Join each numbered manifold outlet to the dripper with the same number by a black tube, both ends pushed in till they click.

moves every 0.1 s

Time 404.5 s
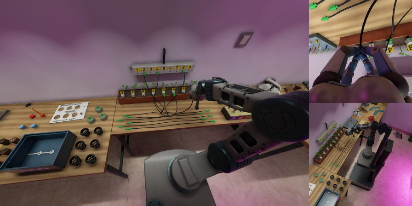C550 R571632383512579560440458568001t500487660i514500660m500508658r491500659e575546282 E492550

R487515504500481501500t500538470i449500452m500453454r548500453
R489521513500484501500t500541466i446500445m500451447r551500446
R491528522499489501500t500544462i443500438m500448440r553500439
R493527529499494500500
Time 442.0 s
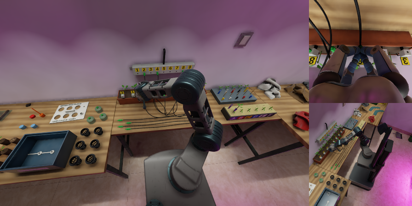C550 R478648396492580559422458546003t500486659i513500660m500508658r491500658e529558319 E492550

R500500506503500500500t500526484i463500473m500466474r534500474
R500500507504500500500t500530480i458500466m500461468r539500468
R500500508504500501500t500533476i453500459m500457461r544500461
R500499510504500501500t500536472i450500452m500453454r547500454
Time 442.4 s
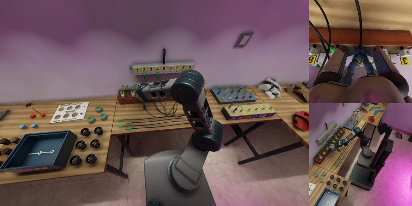C550 R478648397491578562422456544003t500486659i513500659m500508658r492500658e529558320 E492550

R500499512t500540468i447500445m500450447r550500447
R499499514t500542464i444500438m500448440r553500440
R500499516
R500500514
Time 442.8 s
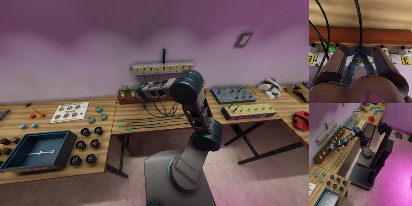C549 R478648399491578562421456544002t500486659i512500659m500507658r492500658e528559321 E492550

R500500514503501501500
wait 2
R500500513t500539468i447500444m500451446r550500446
R500500511t500524482i464500470m500469472r532500471
Rt500501495i496500492m500501494r500500494
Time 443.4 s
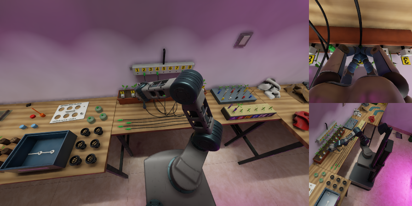C549 R477648398491578562422456544003t500485658i513500659m500508657r491500658e528559321 E492550

R501500510t500491499i511500498m500516500r485500499
R501499508t500490500i512500499
R501499501t500490502i512500501r487500503
R501492492t500496501i509500501m500506501
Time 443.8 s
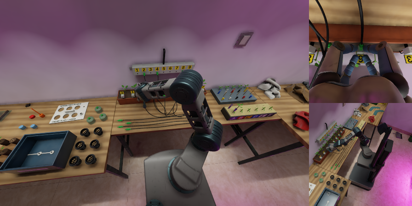C550 R478647399491577564422455544028t500475657i525500657m500522657r478500657e528559320 E492550

R501484485t500500501
R501478476i499500500
R502476468t500501500i497500500
R504475461
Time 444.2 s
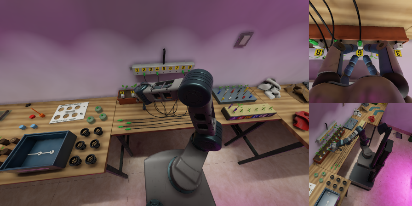C550 R479638388490576564422454543029t500476658i525500657m500524657r477500658e533554313 E492550

R508475457500502500500i498500500
R520477461500506500500
R531482468499510500500
R543489481499515500500
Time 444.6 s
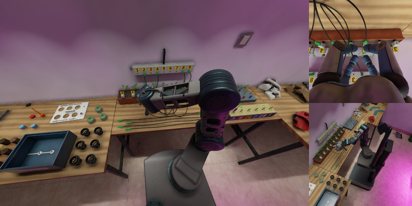C550 R489629373496576565427453551029t500476658i524500657m500524657r477500658e544549304 E492550

R550495492500518500500
R553499498500519499500
R553500500499519500500
R553501501499520500500
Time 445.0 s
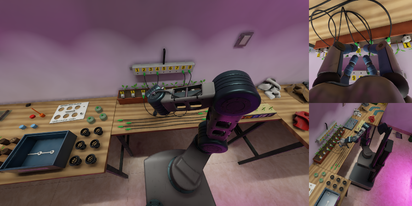C550 R511628372513577563444453569029t500476658i524500657m500524657r477500658e552548301 E492550

R553501502500520500500
R553501502500519500500
R553502502500519500500
R553502503500519500500
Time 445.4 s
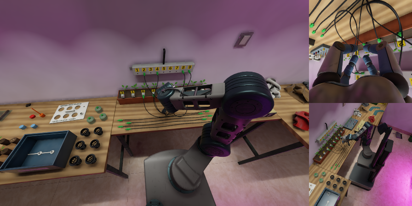C550 R535629373530577557466453581029t500476658i524500657m500524657r477500658e558547298 E492550

R552502504500519500500
R552502504499519500500
R552503504499519500500
R552503504500519500500
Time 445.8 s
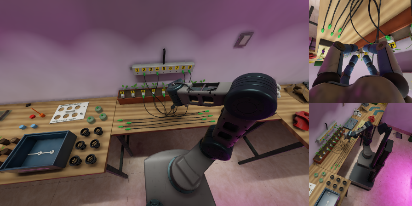C550 R558630374544577545490454588029t500476658i524500657m500524657r477500658e562547297 E492550

R552503505501519500500
R552504506500519500500
R552505507500518500500
R552506507500518500500
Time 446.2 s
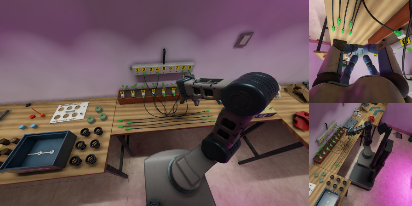C550 R581632376555578532515454587029t500476658i524500657m500524657r477500658e563548301 E492550

R552506507500519500500
R551506509500519500500
R551508509501518500500e507512524
R547515508501516500500
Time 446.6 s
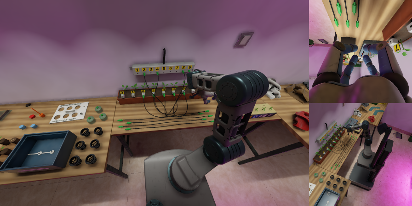C550 R603635379561578515539454580029t500476658i524500657m500524657r477500658e565551310 E492550

R540524507500513500500
R525533507500509500500
R512538504501505500500
R504538501
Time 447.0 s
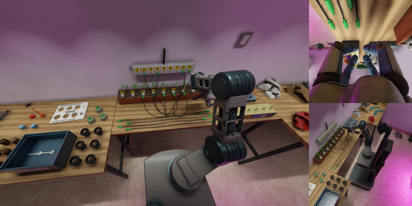C550 R613650381562578507549454574029t500476658i524500657m500524657r477500658e567557322 E492550

R500536501
R498529501
R498521501
R499511500
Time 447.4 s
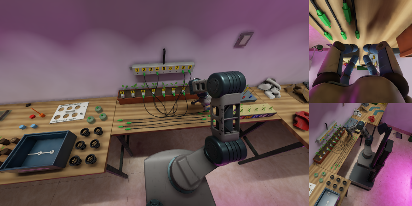C550 R613661381562578508549454574029t500476658i524500657m500524657r477500658e567562328 E492550

hold
hold
R499500500
hold
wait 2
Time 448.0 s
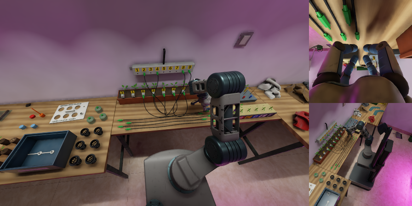C550 R613661381562578508548454574029t500476658i524500657m500524657r477500658e567563328 E492550

R499510497499498499500
R498520494498497499500
R498522494498497499500
R499519496498498499500e498510506
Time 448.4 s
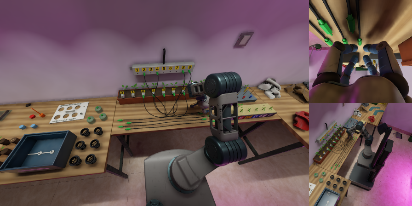C550 R612668379563578509545455577029t500476658i524500657m500524657r477500658e566565330 E492550

R499514498e499511504
R500510499e500506502
R500505500
hold
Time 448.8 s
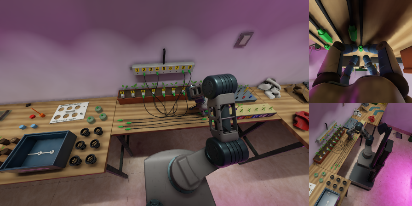C550 R612672379563577508545455578029t500476658i524500657m500524657r477500658e566568332 E492550

hold
hold
Rt500506500i496500500m500495500r505500500
hold
Rt500506500i496500500m500495500r505500500
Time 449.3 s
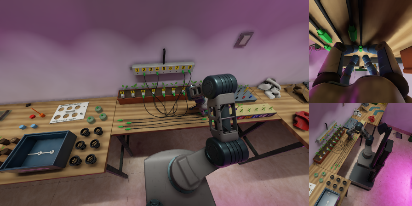C550 R612672379563577508545455578022t500480658i522500657m500521658r479500658e566568332 E492550

Rt500506500i495500500m500495500r505500500
Rt500506500m500495500r505500500
Rt500506500i495500500m500495500r505500500
Rt500506500i495500500m500495500r506500500
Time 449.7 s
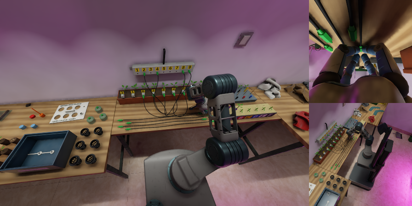C550 R612672379563577508545455578010t500486658i519500658m500515658r485500658e566568332 E492550

R500501500t500507499i494500500m500495500r506500500
Rt500508499i493500499m500495500r506500500
Ri497500499m500494500r506500500
Ri497500498m500494499r506500499
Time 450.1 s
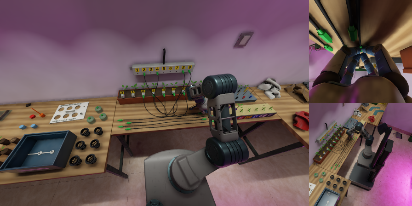C550 R612672379563577509545455577004t500489660i518500660m500512659r489500659e566568332 E492550

Rt500509495i487500494m500491495r510500494
Rt500518489i474500486m500479486r523500485
Rt500526482i463500475m500468475r534500474
Rt500528481i462500473m500467474r536500472
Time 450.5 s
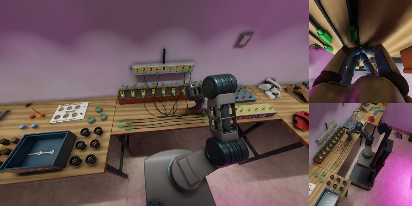C550 R612672379563577509545455578000t500490659i516500658m500508657r490500658e566568332 E492550

Rt500527481i463500474r535500473
Rm500469476
hold
hold
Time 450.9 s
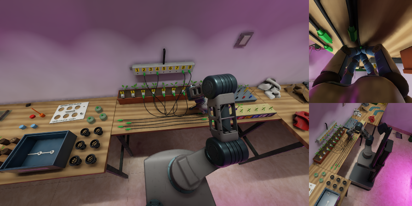C550 R612673379563577508545455578000t500490659i516500658m500507656r491500658e566568332 E492550

hold
hold
hold
hold
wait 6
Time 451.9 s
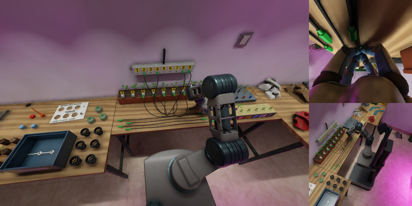C550 R612673379563577508545455578000t500490659i516500658m500507656r491500658e566568332 E492550

R500489500
R500475500i463499475
R499462500500499500500i463499475
R496455499500497500500i463499475
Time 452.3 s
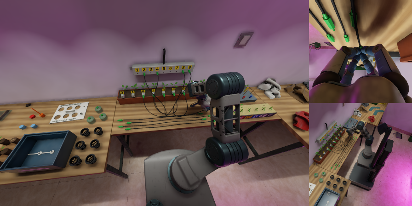C550 R612661379563577509544455578000t500490659i516500658m500507656r491500658e566563327 E492550

R487453497499493500500i463499475
R477453496499488500500t499527482i463498475
R469457495500484500500t499527482i463498475
R465461494500482501500t499527482i463498475
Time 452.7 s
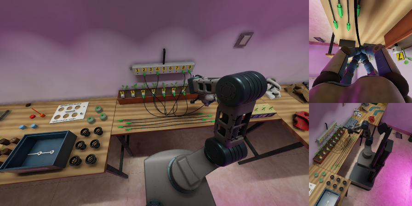C550 R601641377559578521528455585000t500490659i516500658m500507656r491500658e566552311 E492550

R463465496499481501500t499527482i463498475
R463467499499481500500t499527482i463498475
R462471502499481500500t499527482i463498475
R462474504499481501500t499527482i463498475
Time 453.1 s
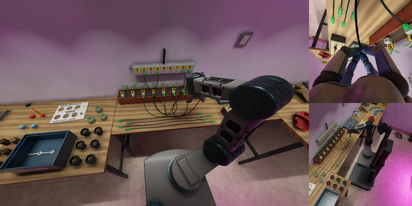C550 R585628377550578536503456590000t500490659i516500658m500507656r491500658e567547297 E492550

R462477507500481501500t499527482i463498475
R462479509500481500500t499527482i463498475
R462480510500481500500t499527482i463498475
R461481511499481501500t499527482i463498475
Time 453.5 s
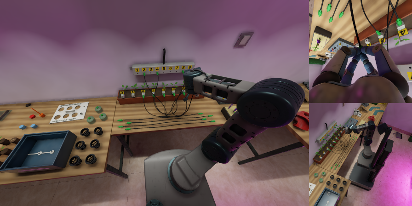C550 R568619381538579549478457587000t500490659i516500658m500507656r491500658e569546292 E492550

R461482513499480501500t499527482i463498475
R461483514500480500500t499527482i463497475
R462484516500481501500t499527482i463497475
R461485517500481501500t499527482i463497475
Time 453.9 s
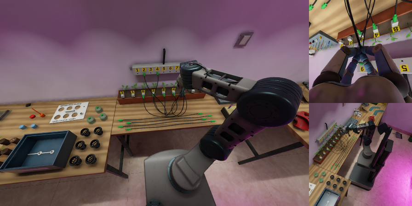C550 R551611388522580557454457578000t500490659i516500658m500507656r491500658e569546292 E492550

R461486519500480500500t499527482i463497475
R462487522499481500500t499527482i463497475
R469490531499485501500t499527482i463497475
R477494540500489501500t499527482i463497475
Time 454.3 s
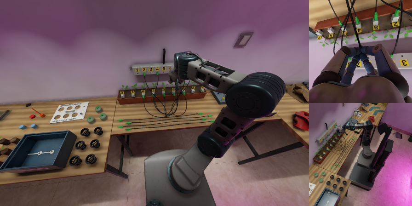C550 R536607400507580559436458564000t500490659i516500658m500507656r491500658e565547298 E492550

R486499542t499527482i463497475
R493501538t499527482i463497475
R497502529t499527482i463497475e489508523
R499502521t499527482i463497475
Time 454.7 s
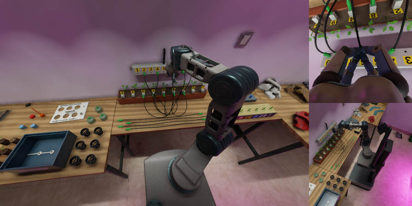C550 R532607414505580559434458563000t500490659i516500658m500507656r491500658e558549310 E492550

R501501511t499527482i463497475
R500501504t499527482i463497475
Rt499527482i463496475
Rt499527482i463496475
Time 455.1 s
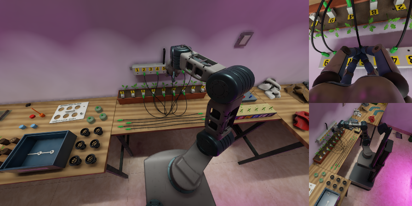C550 R532607416505580560435457563000t500490659i516500658m500507656r491500658e557550313 E492550

Rt499527482i463496475
Rt499527482i463496475
Rt498527482i463496475
Rt498527482i463496475
Rt498527482i463496475
Rt498527482i463496475
R500499501t498527482i463496475
R499499503t498527482i463496475
R499499505t498527482i463496475
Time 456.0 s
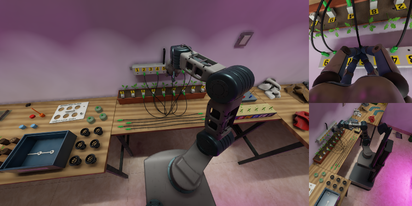C550 R532607416505580560435457563000t500490659i516500658m500507656r491500658e556550313 E492550

R499500505t498527482i463496475
R500500505t498527482i464496475
R500500506t498527482i464496475
R499500506501500500500t498527482i464496475
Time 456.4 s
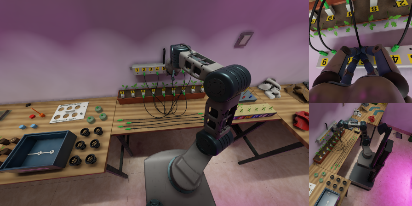C550 R532607419505580560435458563000t500490659i516500658m500507656r491500658e556550315 E492550

R499500506i463500474
R499499507
R498499508
R498500508
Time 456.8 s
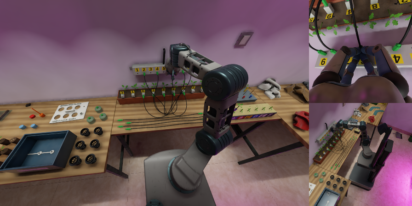C550 R532607421505580560435458563000t500489659i516500658m500507656r491500658e555551317 E492550

R500500500500500500500
hold
R499501500501500500500
R499500500
